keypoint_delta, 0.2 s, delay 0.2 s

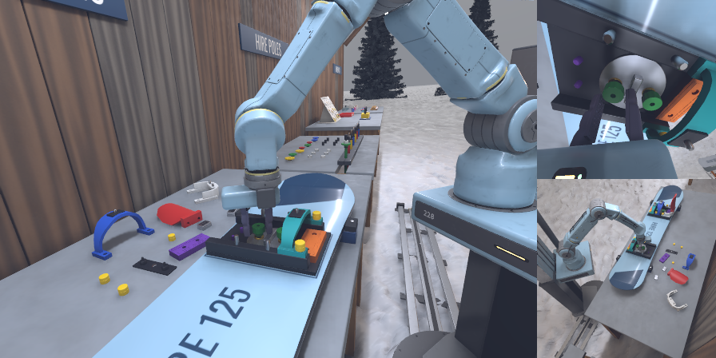R -22 246 472, -1 100 1, 99 1 14, 32. Base. Camera 325, -2 30 95, 100 7 0

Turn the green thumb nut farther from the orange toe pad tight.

R498500508509500473490499521 B500500500
